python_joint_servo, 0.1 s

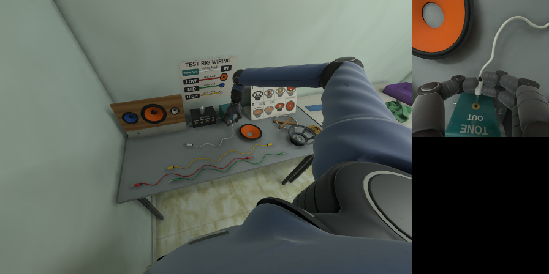R joints 89 60 -107 88 -70 -1 34, 770 -548 39, 3 0 -100, 10 100 0, 4, tips 0 -15 157, 15 10 160, -15 12 160. Torso joints 749. Base. Head -25 48. Camera 129 -42 763, 61 -28 -74, -42 -91 0
arm.servo_j([1.553, 1.044, -1.875, 1.536, -1.226, -0.018, 0.592])
arm.gripper.move(0.004)
arm.move_thumb(0.000, -0.015, 0.157)
arm.move_index(0.015, 0.010, 0.160)
arm.move_middle(-0.015, 0.012, 0.160)
torso.move(0.749)
base.move(0.000, 0.000, 0.000)
head.move(-0.431, 0.831)

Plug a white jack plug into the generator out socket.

arm.servo_j([1.552, 1.033, -1.873, 1.519, -1.229, -0.014, 0.588])
arm.gripper.move(0.000)
arm.move_thumb(0.000, 0.001, 0.147)
arm.move_index(0.015, -0.004, 0.151)
arm.move_middle(-0.015, -0.003, 0.151)
head.move(-0.429, 0.831)
